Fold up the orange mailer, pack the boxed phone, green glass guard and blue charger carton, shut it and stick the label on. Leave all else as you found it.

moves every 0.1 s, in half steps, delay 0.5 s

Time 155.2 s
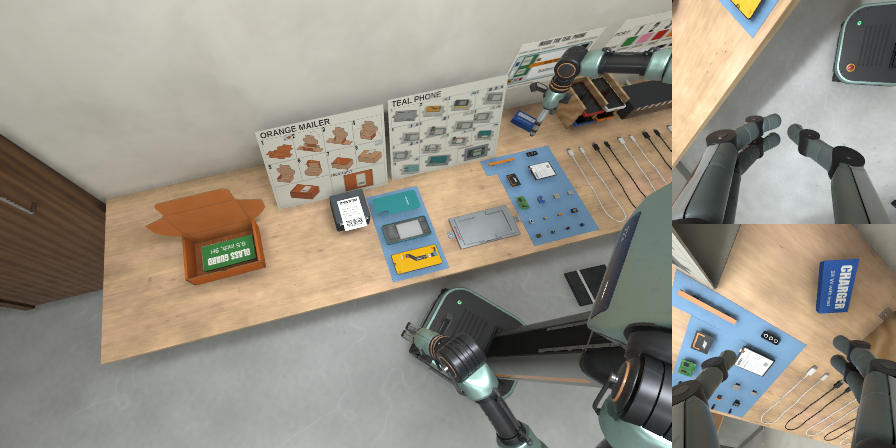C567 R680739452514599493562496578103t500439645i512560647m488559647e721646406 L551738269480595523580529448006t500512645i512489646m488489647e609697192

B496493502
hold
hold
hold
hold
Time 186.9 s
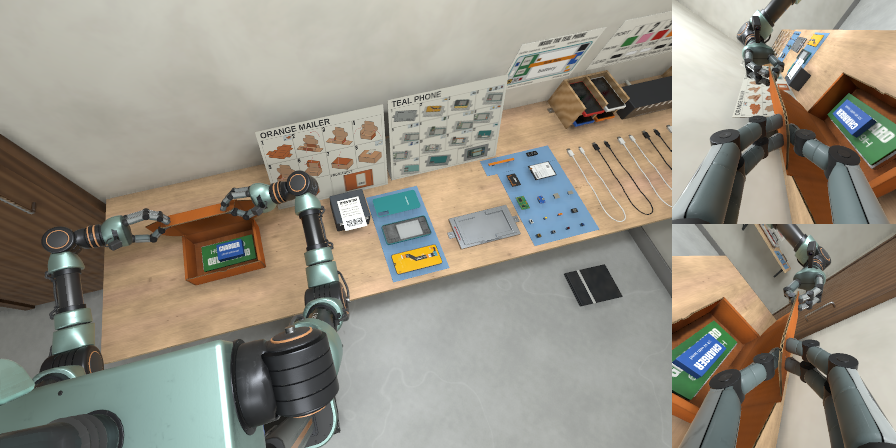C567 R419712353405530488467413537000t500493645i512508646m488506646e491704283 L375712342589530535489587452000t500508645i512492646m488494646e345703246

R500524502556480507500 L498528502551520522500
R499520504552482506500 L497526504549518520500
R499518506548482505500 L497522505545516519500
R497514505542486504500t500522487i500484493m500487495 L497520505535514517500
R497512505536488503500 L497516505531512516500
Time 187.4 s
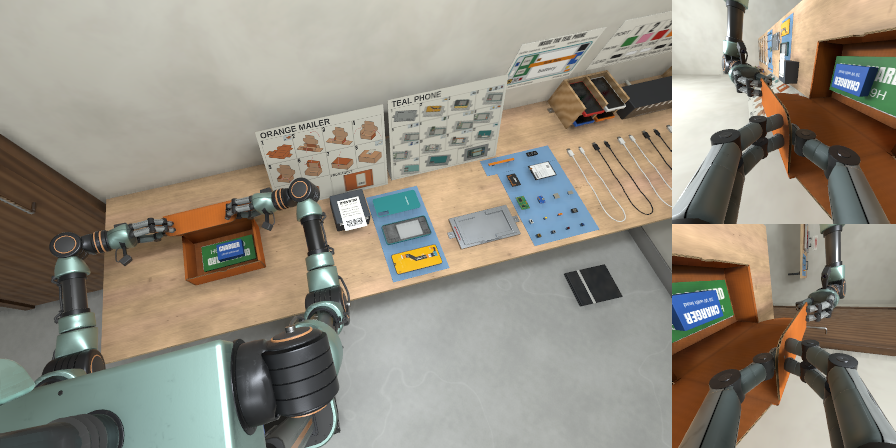C567 R419718352405530488473406481000t500492646i512508646m488506645e491705281 L375718341589530535466594504000t500509645i512493646m488495645e346704244

R499508504524492501500 L497512504520508512500
L500508500507504505500m500513495
R500500498502498498500
hold
hold
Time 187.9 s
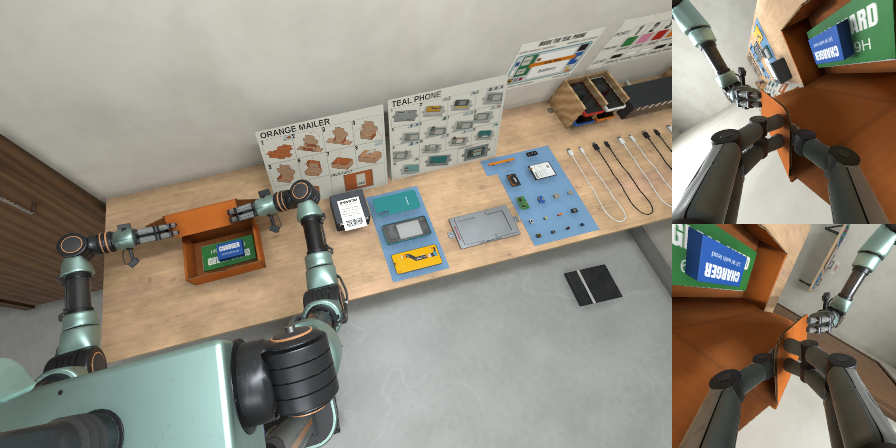C567 R419723353405530488483422440000t500491646i512507646m488505645e489704282 L374723342589530535456578545000t500509645i512493646m488495645e347704246

L500498498500500500500
hold
Rt500523486i500484492m500488496 L500500500
Lt500479488i500517491m500512496
L500498498500500500500
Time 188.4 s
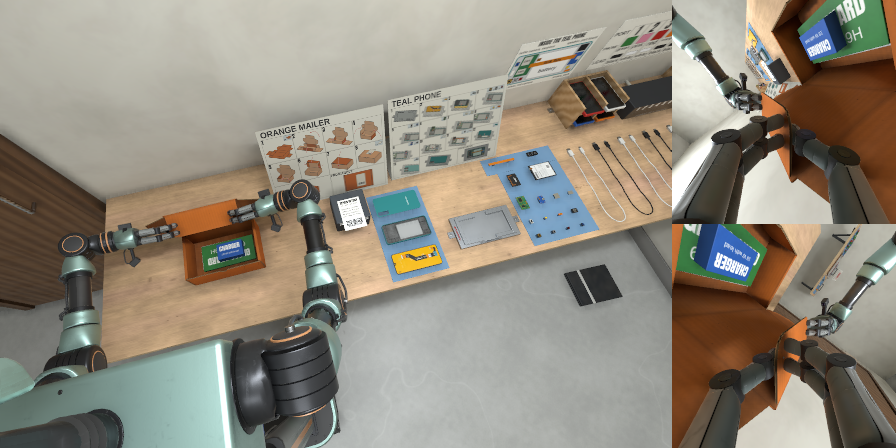C567 R419723354405530488485425436000t500491646i512507647m488505645e489704283 L374723343589530535456575549000t500509645i512493646m488495645e347704246

hold
hold
hold
Rt500517491i500488494m500492497 Lt500484492i500512494m500508498
Rt500505498i500496499m500498500 Lt500495498i500504498m500502499
Rt500499500i500501500m500501500 Lt500501500i500499500m500499500
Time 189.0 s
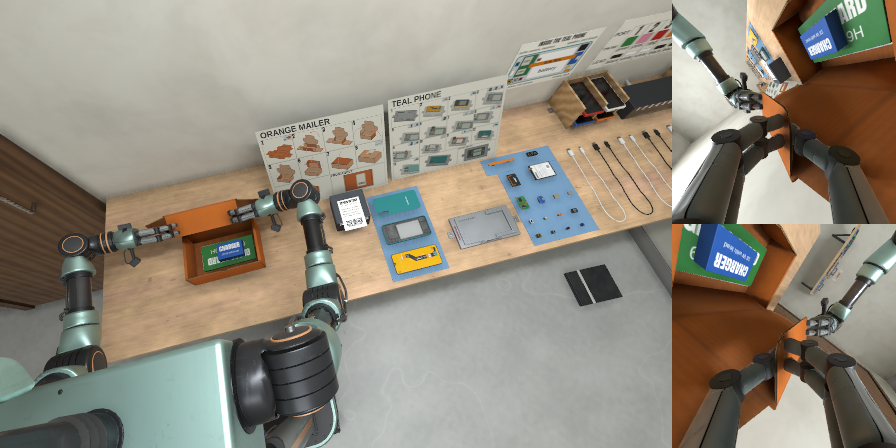C567 R419723354405530487485425436000t500492646i512507647m488505645e489704283 L374723342589529535456575549000t500509645i512493646m488495645e347704246

Rt500498500i500502500m500502500 Lt500502500i500498500m500498500
Rt500497500i500503500m500503500 Lt500503499i500497500m500497500
Rt500496499i500504499m500504500 Lt500504499i500495500m500496500
Rt500488499i500513499m500515500 Lt500512500i500486500m500485501
Rt500489500i500515499m500518501 Li500485500m500483501
R498498498t500492500i500513499m500514501 Li500486499m500488501
Ri500508500m500504501 Li500491500m500496501
R500498498m500498501 Li500495500
R506496499i500500501m500497500 L495500495500500502500t500499499i500498500
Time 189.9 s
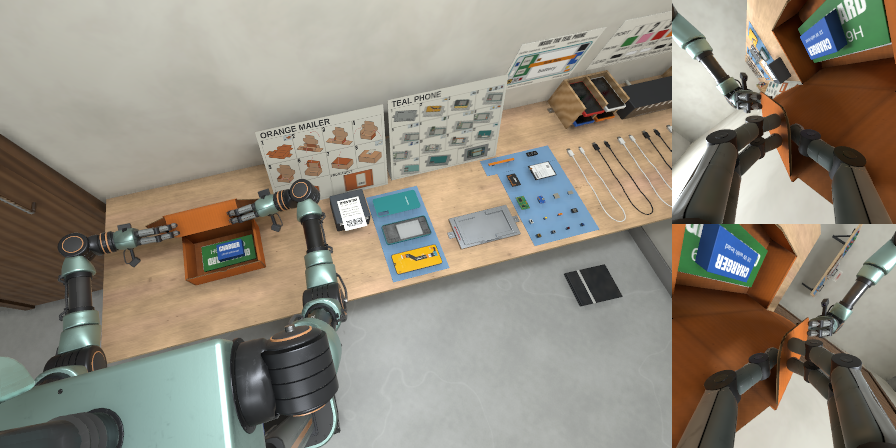C567 R419724354406531487484425436012t500485646i512515646m488513645e489704283 L374723343589529535456575549012t500516645i512485646m488488645e347704246

R512496500i500498500 L489502494497502504500t500495499i500504500m500503499
R515496499t500502499i500501499m500498499 L487500493t500494499i500506500
R516494499t500507498i500496499m500495499 L485496493t500494499i500507499m500503499
R522492502t500509497i500494499m500493498 L480494490t500504501i500507500m500499501
R532490504t500509497i500492499m500493498 L470492488i500507500m500498501
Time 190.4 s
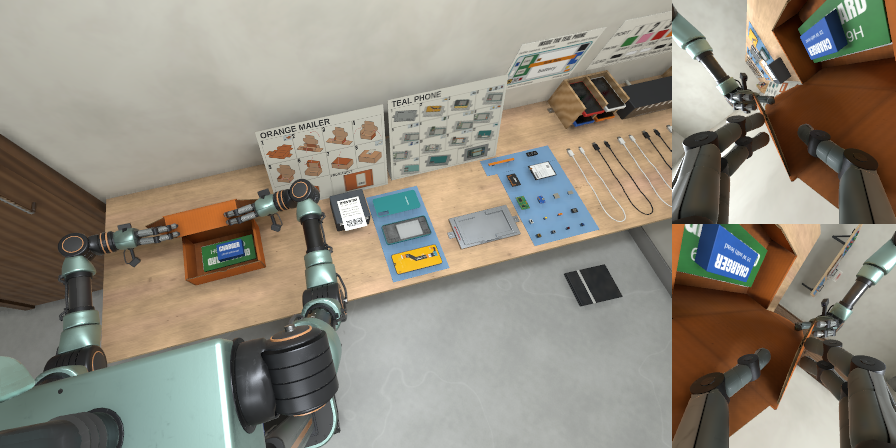C567 R419723354406531487484425436033t500477646i512530647m488523647e490704283 L374723342589530535456575549032t500523645i512471646m488477647e347704246

R540488506t500494502i500496501m500504501 L460490484i500507500
R543488509495504497500m500506502 L456488485496494499500i500507499
R533492509476520489500 L467492491474478499500t500501500
R523496509457538479500 L476494497454464497500i500500499
R517496507452544476500t500499500 L482494498446458495500i500498500
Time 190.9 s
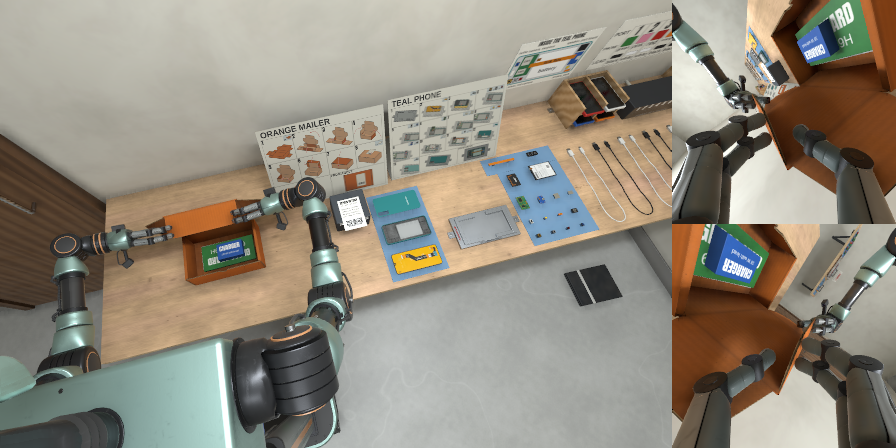C567 R425722355406531487484425436018t500485643i512524645m488517645e494703284 L369722340589531534455575548028t500521645i512474647m488478647e343703245

R518496510450544476500 L482496498444456497500
R516496511450544476500 L481496502444456497500
R516496513448546473500 L479498504442454497500i500499500
R516496513448544473500 L481496504442454497500
R514496513448544475500 L481496504444454497500
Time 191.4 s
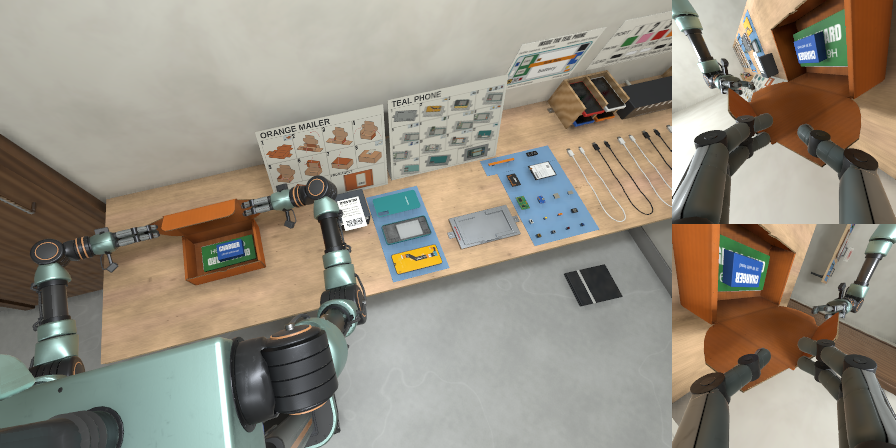C567 R433721358409541499462415465028t500477646i512523647m488522647e502703280 L360721339580541543449585513028t500524646i512479646m488478647e337703238

R514498513448546475500 L481496502444456497500
R516496513450544474500 L481496502444456497500
R516496513448544473500 L481496504442454497500
R514498513450544476500 L481498504444456497500
R516496513450544474500 L479496504444456497500
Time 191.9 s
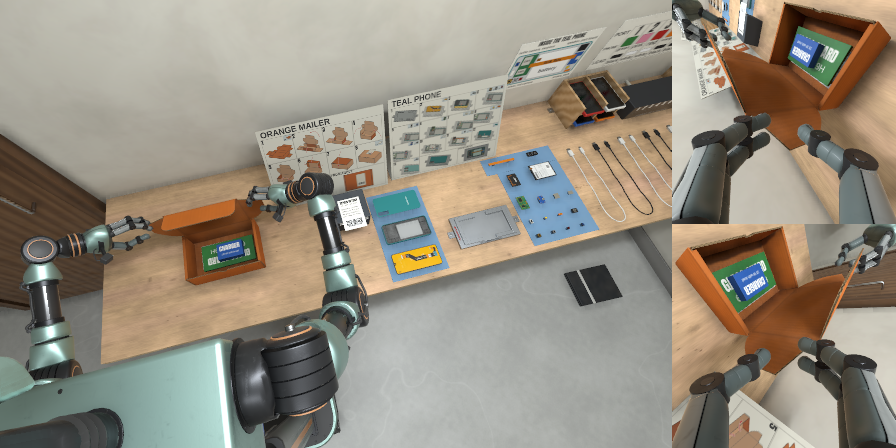C567 R438721362424564509440425528029t500477646i512523647m488522647e501703282 L353721341562565545461575447029t500524646i512478646m488477647e337702239

R516496513448544473500 L479496504442456497500
R515496515448546473500 L481498504442456497500
R514498513454540477500 L483498505449460498500
R509496506472524486500 L489496502469476500500
L496496497490492500500
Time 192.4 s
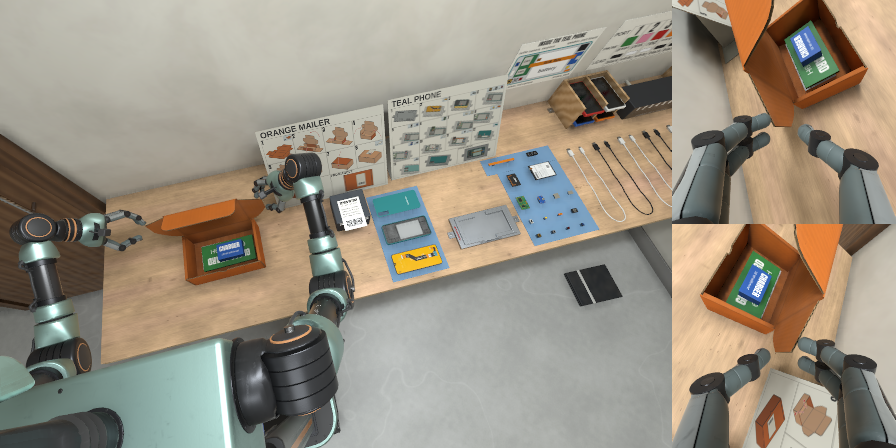C567 R442721366445583501450466579029t500477646i512523647m488522647e492699292 L347721342548583527495534406029t500524646i512478646m488477647e340698253

hold
hold
hold
R500500500
R498500502 L500500500
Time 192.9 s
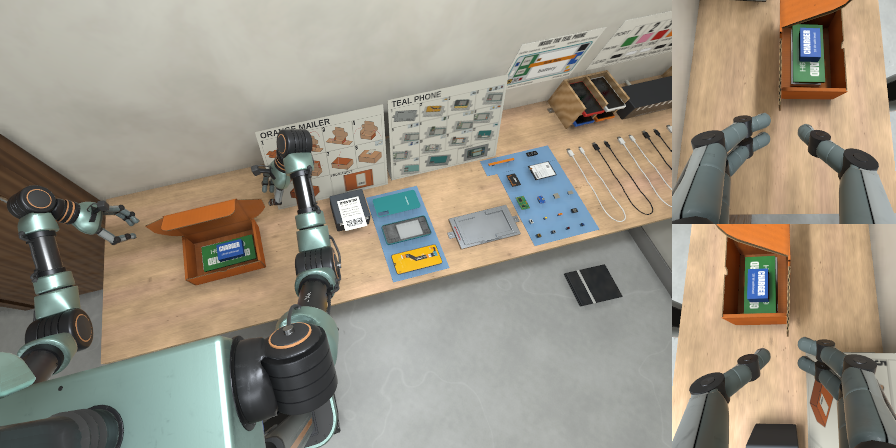C567 R445721369456589486472502596029t500477646i512523647m488522647e486692302 L343721343545589508522498402029t500524646i512478646m488477647e341691265

R498500500 L500500500
R500498498
hold
hold
R496500497 L504500499
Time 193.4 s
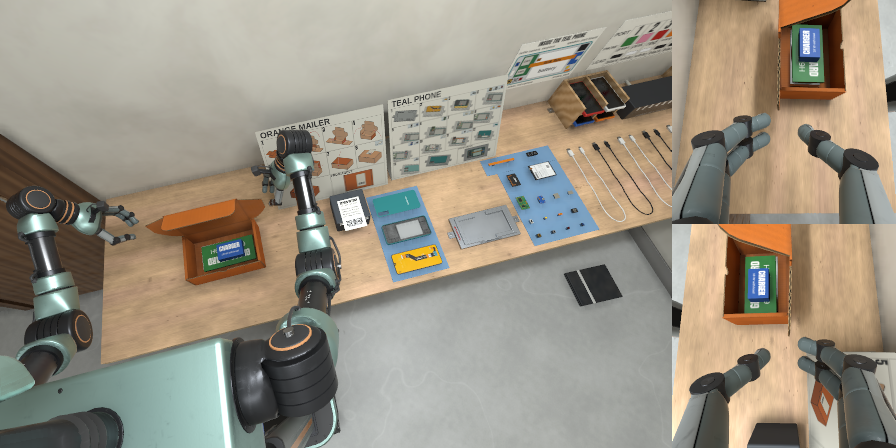C567 R445721369456589486472501596029t500477646i512523647m488522647e486692302 L343721343545589509522499402029t500524646i512478646m488477647e341691264

R478510500493502496500 L522510511494498499500
R457518500487504495500 L541518520486496497500
R456516497490502498500 L543516519
R467514493 L535514511496500499500
R474510489 L530510504
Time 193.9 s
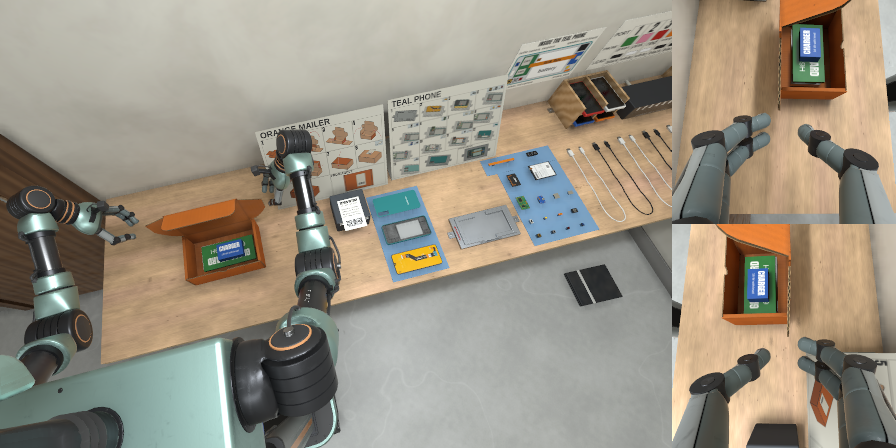C567 R445721369456589486472501596029t500477646i512523647m488522647e485692302 L344721343545589509522499402029t500524646i512478646m488477647e341691265

R476508487 L528506502
R485504491 L518504500
hold
hold
hold
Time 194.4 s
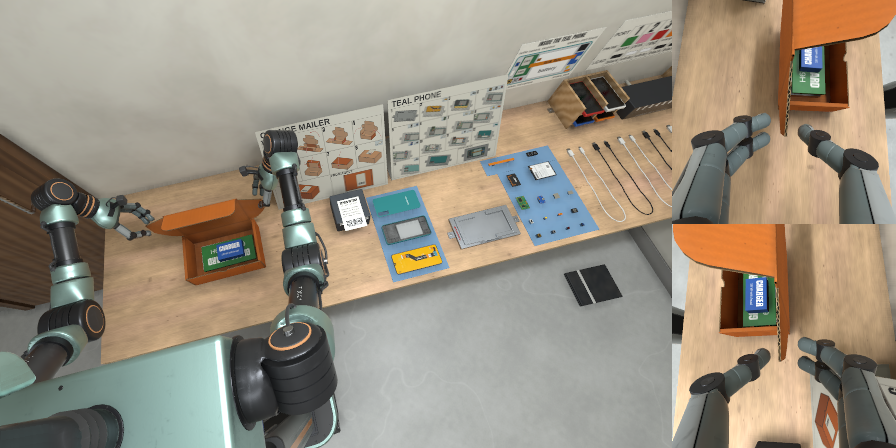C567 R435726368458589481473508596029t500477646i512523647m488522647e477690303 L353726347546589503523491403029t500524646i512478646m488477647e349690270

hold
hold
R501496494 L501496496
R501494494 L501496494
hold
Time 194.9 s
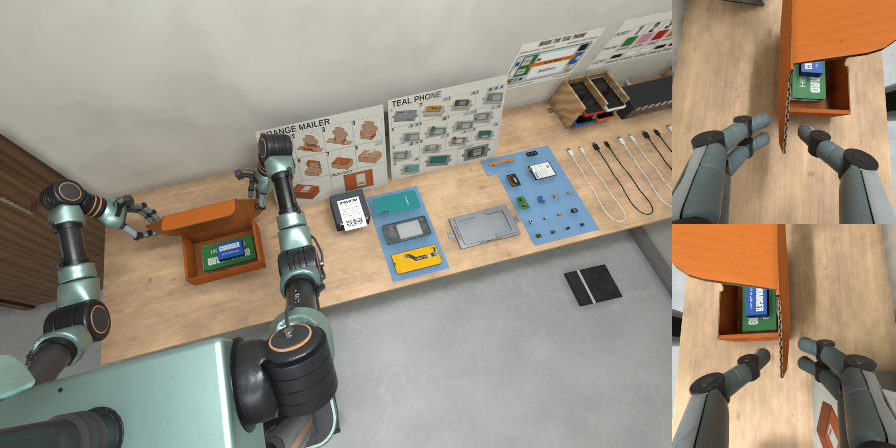C567 R433727367458589481473508596029t500477646i512523647m488522647e475691302 L356727347546589503523492403029t500524646i512478646m488477647e350691270

hold
hold
Rt500505500i500495500m500495500 Lt500494500i500504500m500506500
hold
Rt500505500i500495500m500495500 Lt500494500i500504500m500506500
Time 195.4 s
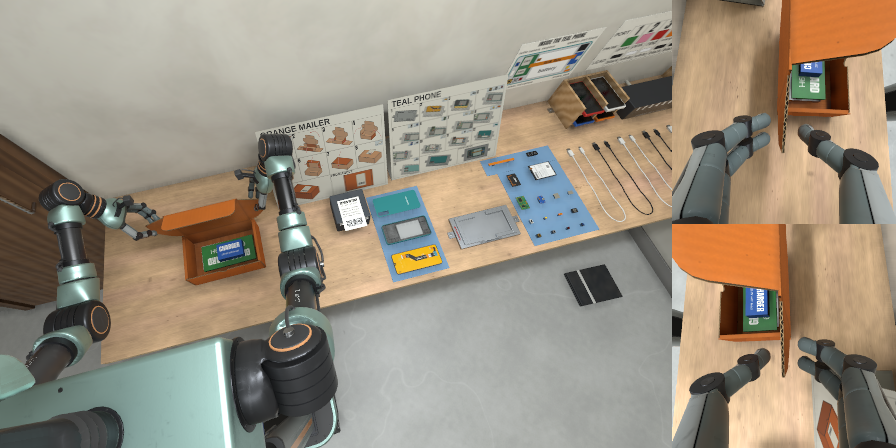C567 R433726367458589481473508596029t500477646i512523647m488522647e475691302 L356727347546589503523492403029t500524646i512478646m488477647e350691270

Rt500505500i500495500m500495500 Lt500494500i500504500m500506500
Rt500505500i500495500m500495500 Lt500495500i500504500m500506500
Rt500505500i500495500m500495500 Lt500495500i500504500m500506500
Rt500505500i500495500m500494500 Lt500495500i500504500m500506500
Rt500505500i500495500m500494500 Lt500495500i500504501m500506500
Rt500505500i500495500m500494500 Lt500495499i500505500m500506499
Rt500505500i500494500m500494500 Lt500495500i500505500m500503499
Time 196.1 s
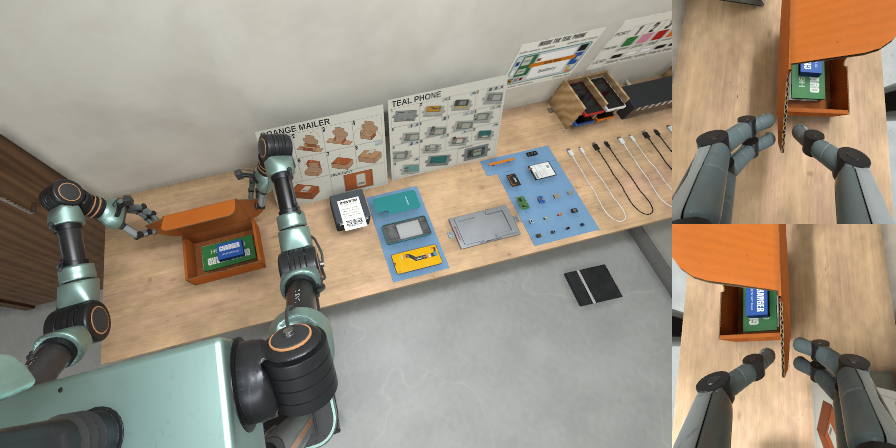C567 R433726367458589481473508596017t500483646i512517647m488517647e475691302 L356727347546589503523492403016t500516646i512482646m488484647e350691270

Rt500501500i500494500m500498500 Lt500499500i500506500m500501499
Rt500507497i500495498m500494497 Li500505500
Rt500515492i500489494m500488494 L500498498t500495498i500502499m500504498
Rt500523487i500484491m500483491 Lt500486494i500507496m500510496
Lt500479489i500513493m500516493
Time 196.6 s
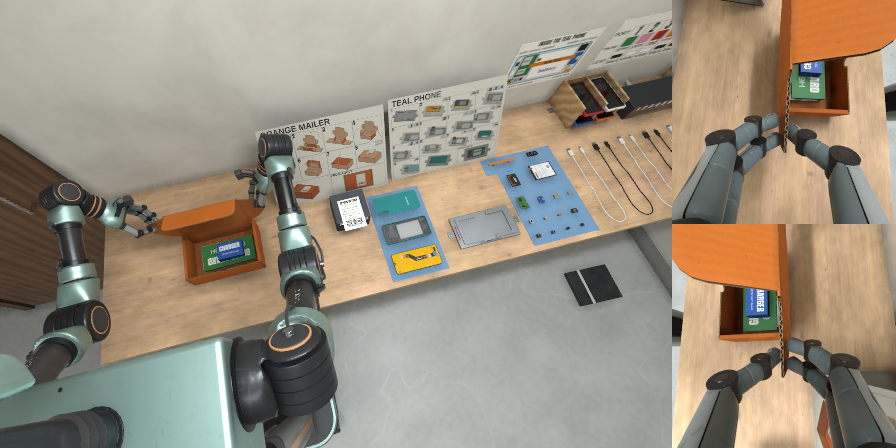C567 R433726367458589481473508596001t500490646i512509647m488509647e475691302 L355727347546589503523492403002t500509646i512489647m488492647e350691270

Rm500483492 Lt500477487i500516492m500519491
R504498493500512500500i500484492 L502498492502486500500
R505500483502538500500 L505498483504462501500
R506500471504556501500 L509498473504444501500
R505500464502560500500 L512500468502440500500
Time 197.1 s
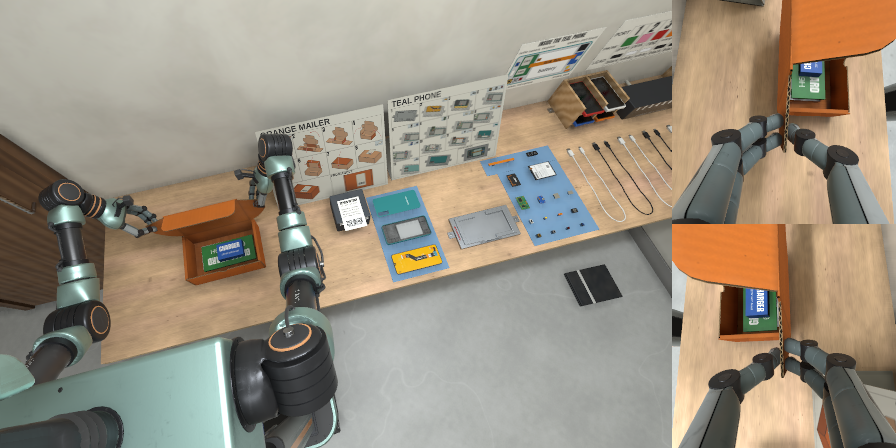C567 R433726367458589481473508596000t500492645i512507646m488507646e475691302 L355727347546589503523492403000t500507646i512492647m488492647e350691270

R503500466500554502500 L514500470500446498500
R498502469499548504500i500486493m500481491 L517500475501452496500
R495502473499542506500 L518502479501458494500
R491504472495538507500 L520502480500462492500
R489504473490536508500 L524502482496464487500
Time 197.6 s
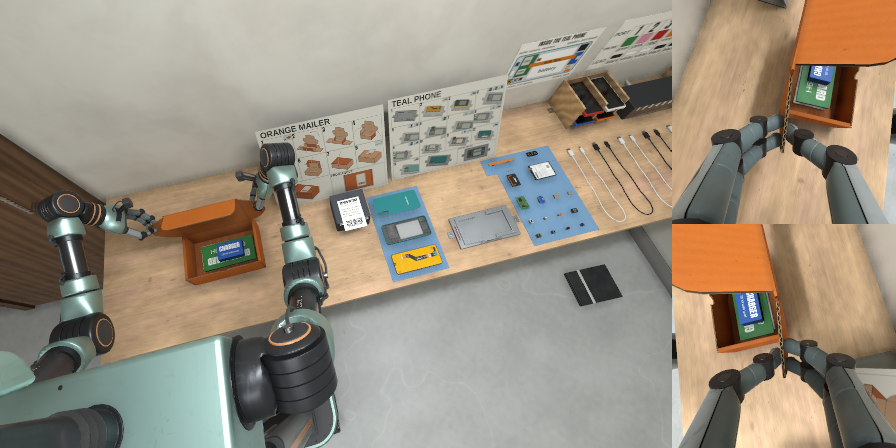C567 R434726364454589496503506600000t500492645i512506646m488507647e479700290 L357727344542589519551494414000t500507645i512493646m488492647e353700257

R487504475487540512500 L525502487495460485500
R484504478487544514500 L524502491496456481500
R482504480484544517500 L526504493496456479500
R481504482486542520500 L525504495496458477500
R478504486486542522500 L527504497499458473500
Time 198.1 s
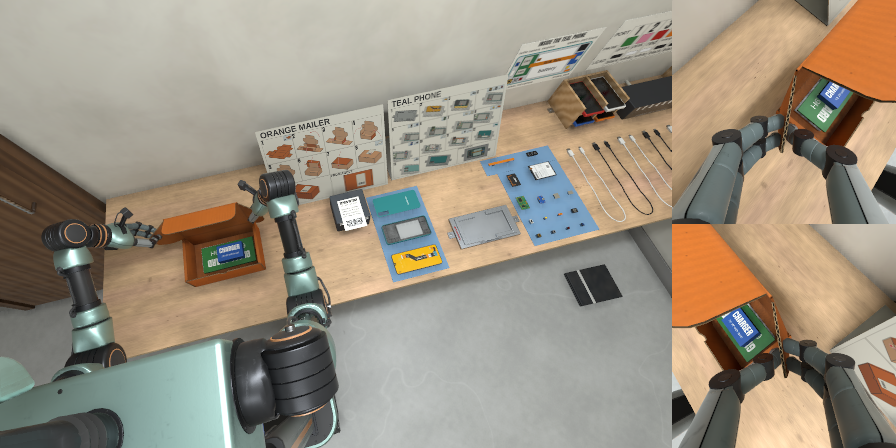C567 R433727356453587514543509590000t500492645i512506646m488507647e479707276 L361727338534587535581491443000t500507645i512493646m488491647e359707245

R478504487487540524500 L526504501502460472500
R476504489491542525500 L526504503503458474500
R480506488498536522500 L523506498510464480500
R491510482509518518500i500486493m500483492 L516510489518482489500
R499516475520504514500 L512516480523496498500
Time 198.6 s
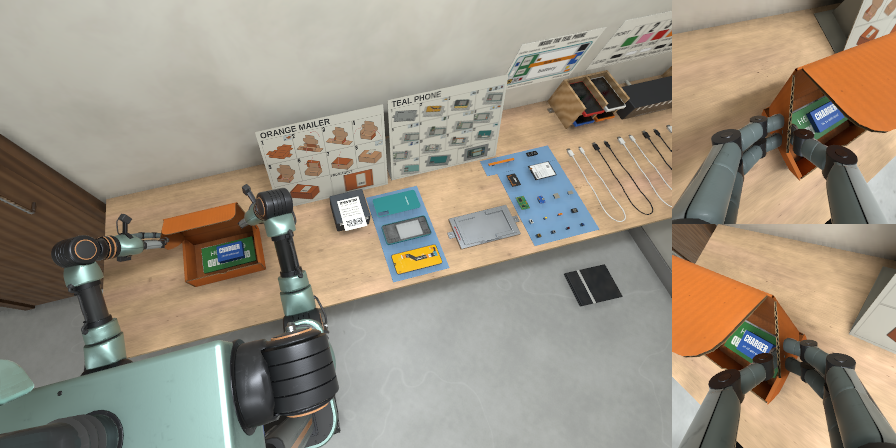C567 R429727352448582524572527564000t500492645i512506646m488507646e476710265 L367727336533582546594473480000t500507646i512493646m488492646e366710237

R502520472526500511500 L511520476528500503500i500513494m500517493
R502524472530498512500 L511524474531502506500
R502526472530498512500 L511526474533502507500
R501528474530498512500 L511528476533502507500
R501530476531500510500t500525486i500487494m500484493 L511530478531500506500
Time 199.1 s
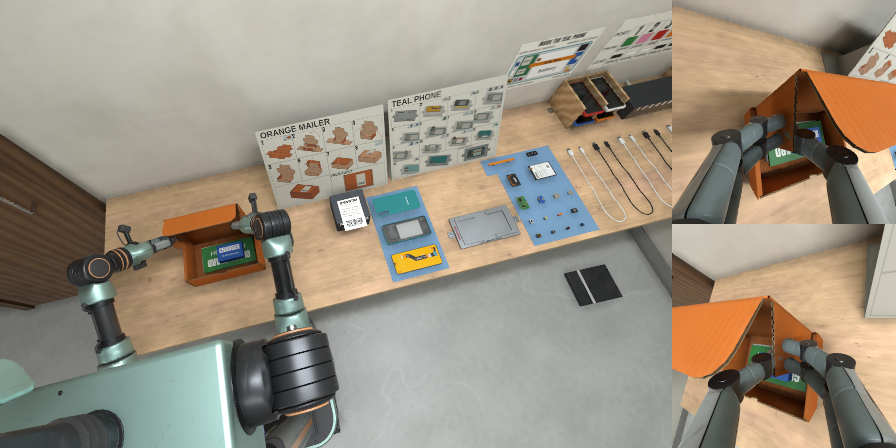C567 R426728348443572539581541542000t500490646i512506646m488507646e475711250 L371728334531572562591459503000t500509647i512493646m488493646e375712224

R500532478533500509500 L510532480531500506500
R500532480533502509500 L510532482533498509500
R500532482531502508500 L509532484531498508500
R500534482531502508500 L509534485531498508500
R501534486529502508500 L509532487529498510500t500475485i500514493
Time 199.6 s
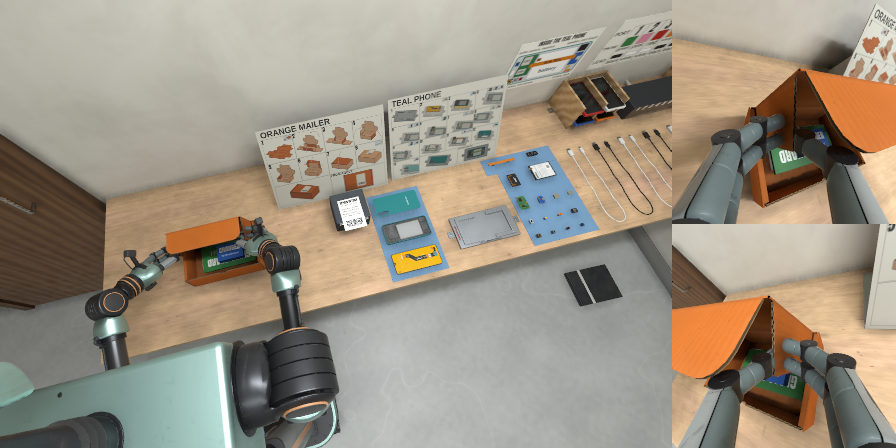C567 R427733341439554558578534552000t500490646i512506646m488507646e479709228 L373734327525554580594467493000t500509647i512493646m488492646e381709203

R500530490526504505500 L506530491525496509500
R500528492522502504500 L505526493521498506500
R499522494518502503500 L503522495517498505500
R500514498
L500504500
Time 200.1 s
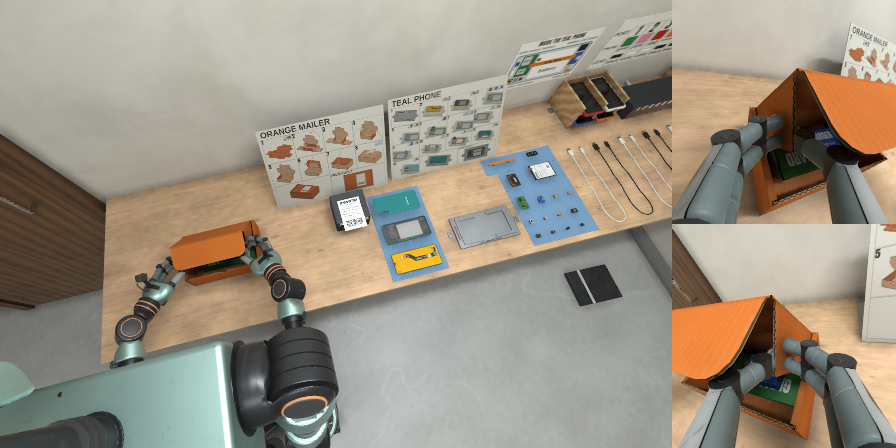C567 R428741336439531573579522557000t500491646i512507646m488507646e480706218 L375741323518531593597478488000t500509646i512493646m488493646e386706193

hold
hold
hold
Rt500521488i500489495m500486494 Lt500479488i500511495m500514494
Rt500509496i500495498m500494498 Lt500491496i500505498m500506498
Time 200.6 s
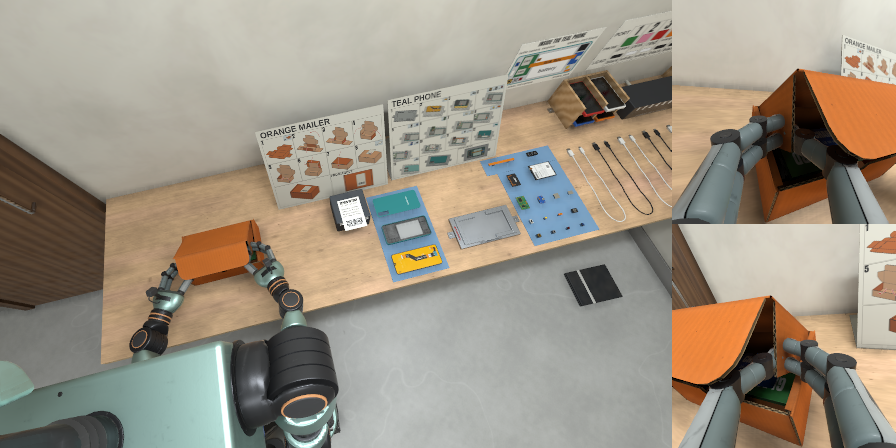C567 R428746334441518578580515557000t500491646i512506646m488507646e480706217 L375746321514518597598484489000t500508646i512493646m488493646e386706193

Rt500499500i500501500m500501500 Lt500501500i500499500m500499500
Rt500498500i500502500m500502500 Lt500502500i500498500m500498500
Rt500497500i500503500m500503500 Lt500503500i500497500m500497500
Rt500497499i500504500m500504500 Lt500503499i500496500m500496500
Rt500492499i500509500m500509500 L502498500t500508499i500490500m500491500
R500498500t500494499i500509500 Li500491500m500493500
Rt500496500i500508500m500505500 Li500492501
Lt500501500i500496501m500499500
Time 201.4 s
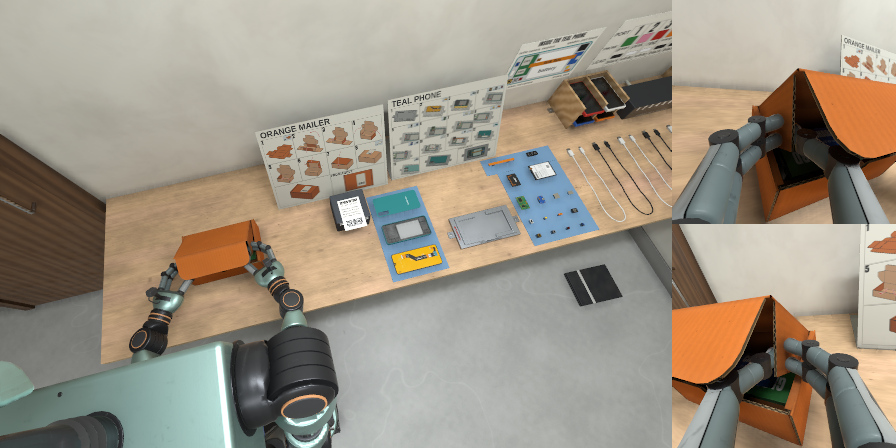C567 R428746335440518578580515558003t500488646i512509646m488509646e481706217 L375746321514518597598484488004t500511647i512491646m488490646e386706193

Ri500499500 Li500500501
Li500503500
R500498498
R506496491 L498496489
R514494480 L496494477
